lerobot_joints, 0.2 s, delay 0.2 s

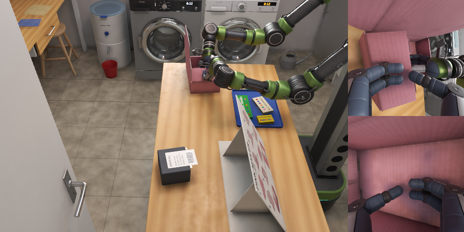R joints -2 34 65 59 -91 82, 696 -60 10, 21 34 -92, 19 -93 -30, 9, tips 0 -14 129, 12 13 131, -12 12 131. L joints 1 27 80 82 -84 87, 686 29 112, 33 -66 -68, -16 -75 65, 8, tips 0 13 126, 12 -13 128, -12 -12 128. Torso joints 606. Base. Camera 794 1317 1025, 3 -72 -69, -100 -4 0
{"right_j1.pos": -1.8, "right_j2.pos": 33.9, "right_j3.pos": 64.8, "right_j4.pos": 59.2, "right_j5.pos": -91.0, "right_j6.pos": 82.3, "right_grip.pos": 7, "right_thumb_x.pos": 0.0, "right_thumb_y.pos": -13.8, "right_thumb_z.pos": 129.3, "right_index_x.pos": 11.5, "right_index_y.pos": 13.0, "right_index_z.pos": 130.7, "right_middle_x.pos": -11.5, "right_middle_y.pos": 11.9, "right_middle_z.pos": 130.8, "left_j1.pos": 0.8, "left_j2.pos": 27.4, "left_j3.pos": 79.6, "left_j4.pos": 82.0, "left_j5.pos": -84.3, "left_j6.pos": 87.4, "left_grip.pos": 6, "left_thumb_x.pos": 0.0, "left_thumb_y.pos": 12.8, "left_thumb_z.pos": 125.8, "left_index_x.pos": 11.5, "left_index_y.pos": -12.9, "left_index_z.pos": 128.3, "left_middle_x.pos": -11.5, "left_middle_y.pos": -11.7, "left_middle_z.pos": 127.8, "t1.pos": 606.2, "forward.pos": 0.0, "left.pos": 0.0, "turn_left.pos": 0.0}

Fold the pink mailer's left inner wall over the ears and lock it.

{"right_j1.pos": -1.5, "right_j2.pos": 33.9, "right_j3.pos": 61.5, "right_j4.pos": 61.0, "right_j5.pos": -89.7, "right_j6.pos": 79.5, "right_grip.pos": 14, "right_thumb_x.pos": 0.0, "right_thumb_y.pos": -14.6, "right_thumb_z.pos": 129.5, "right_index_x.pos": 11.5, "right_index_y.pos": 12.6, "right_index_z.pos": 131.0, "right_middle_x.pos": -11.5, "right_middle_y.pos": 26.9, "right_middle_z.pos": 138.9, "left_j1.pos": -1.8, "left_j2.pos": 25.8, "left_j3.pos": 84.9, "left_j4.pos": 68.8, "left_j5.pos": -81.4, "left_j6.pos": 88.1, "left_grip.pos": 12, "left_thumb_x.pos": 0.0, "left_thumb_y.pos": 16.3, "left_thumb_z.pos": 129.1, "left_index_x.pos": 11.5, "left_index_y.pos": -15.4, "left_index_z.pos": 130.7, "left_middle_x.pos": -11.5, "left_middle_y.pos": -17.9, "left_middle_z.pos": 132.3, "t1.pos": 605.0, "forward.pos": 0.0, "left.pos": -0.1, "turn_left.pos": 0.0}
